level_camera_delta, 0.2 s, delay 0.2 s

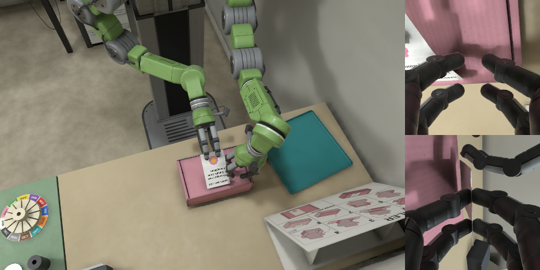R 36 902 426, 23 40 -89, 10 -92 -39, 0, tips 18 -6 146, 18 5 145, -18 5 147, -18 -6 146. L 118 922 381, -24 97 -3, 97 24 1, 16, tips 19 16 146, 18 -16 147, -18 -16 147, -18 17 147. Base. Camera 1826, 1 88 48, 100 -1 0

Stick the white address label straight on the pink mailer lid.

R501527500495498499500t500508496i500488494m500485493r500515492 L458503473496525477501t500500500i500501501m500500500r500498499 B500500500
